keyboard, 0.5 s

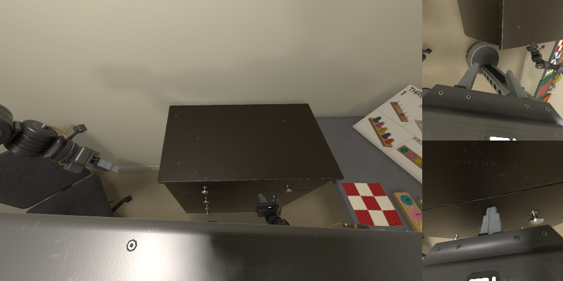R 274 914 227, -10 57 81, 99 5 9, 0. L -350 522 223, 48 88 -1, 85 -47 -23, 60. Base. Camera 1054, 0 84 54, 100 0 0

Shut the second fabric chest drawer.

R> r1 w7
